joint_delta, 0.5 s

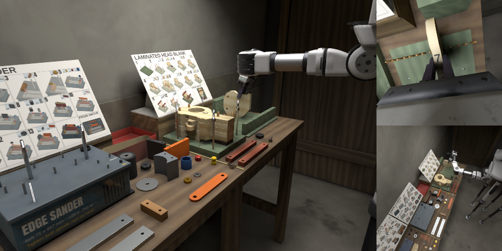R joints -12 87 90 83 113 85 -74, 826 -283 935, 34 3 -94, 5 -100 -1, 18. Torso joints 688. Base. Camera 110 920 1248, 64 -69 -33, -74 -67 -2

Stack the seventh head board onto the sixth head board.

R426526435581475513491483 T498 B500500500
